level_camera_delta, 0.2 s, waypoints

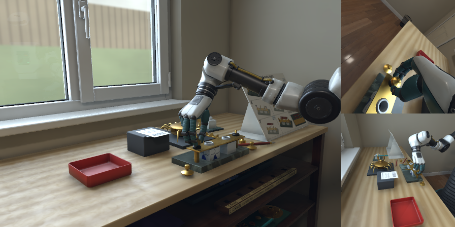R 77 228 799, 0 100 1, -71 1 -71, 20, tips 16 30 124, 24 64 125, 6 65 125, -10 41 57, -22 41 51. Base. Camera 317, 0 18 98, 100 2 0

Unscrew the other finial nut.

R499499501499485500505t500497500i500503500m500503500r500499501l500499501 B500500500
